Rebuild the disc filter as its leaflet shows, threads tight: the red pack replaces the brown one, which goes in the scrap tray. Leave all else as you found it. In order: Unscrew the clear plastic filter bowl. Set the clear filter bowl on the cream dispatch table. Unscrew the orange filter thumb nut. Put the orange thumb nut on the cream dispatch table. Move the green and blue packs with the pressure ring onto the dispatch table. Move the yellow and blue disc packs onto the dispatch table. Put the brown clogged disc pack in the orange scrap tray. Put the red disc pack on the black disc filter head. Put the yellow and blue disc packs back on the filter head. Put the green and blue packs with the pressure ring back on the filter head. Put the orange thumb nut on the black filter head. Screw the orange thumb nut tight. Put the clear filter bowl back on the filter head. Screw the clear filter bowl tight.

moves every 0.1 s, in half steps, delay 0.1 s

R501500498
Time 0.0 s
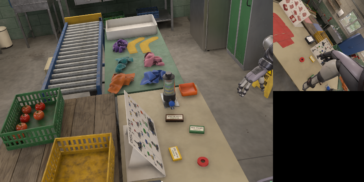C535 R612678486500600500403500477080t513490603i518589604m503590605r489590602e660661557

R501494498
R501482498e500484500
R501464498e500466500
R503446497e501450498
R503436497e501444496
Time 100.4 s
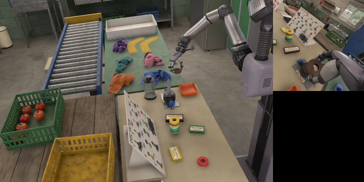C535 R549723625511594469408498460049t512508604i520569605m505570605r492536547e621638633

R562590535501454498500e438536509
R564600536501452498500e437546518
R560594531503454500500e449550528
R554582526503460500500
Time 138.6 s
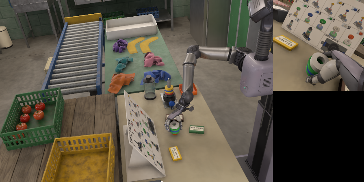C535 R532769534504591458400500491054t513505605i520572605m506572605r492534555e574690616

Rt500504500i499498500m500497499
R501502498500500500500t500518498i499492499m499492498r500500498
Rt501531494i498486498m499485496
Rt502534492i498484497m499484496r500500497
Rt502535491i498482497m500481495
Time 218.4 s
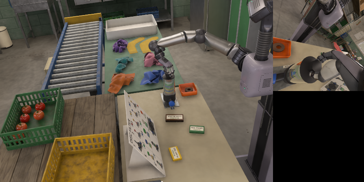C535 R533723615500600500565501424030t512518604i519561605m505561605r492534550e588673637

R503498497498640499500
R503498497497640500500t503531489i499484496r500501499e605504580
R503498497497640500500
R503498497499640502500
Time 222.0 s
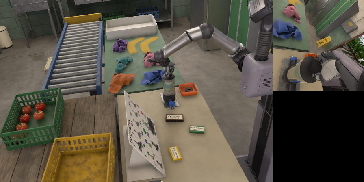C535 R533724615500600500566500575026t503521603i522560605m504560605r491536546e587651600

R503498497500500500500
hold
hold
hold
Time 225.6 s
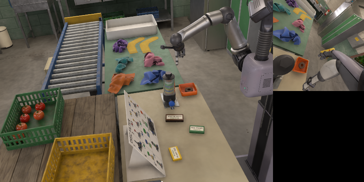C535 R550698612500600500539500592080t512489603i520589604m505589605r492534555e612631602

hold
hold
hold
hold
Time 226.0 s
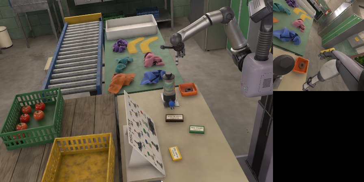C535 R550698612500600500539500592080t512489603i520589604m505589605r492534555e612631602

hold
hold
hold
hold
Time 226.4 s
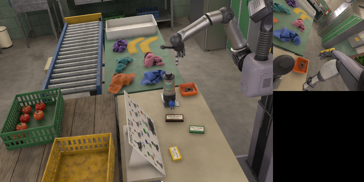C535 R550698612500600500539500592080t512489603i520589604m505589605r492534555e612631602

done
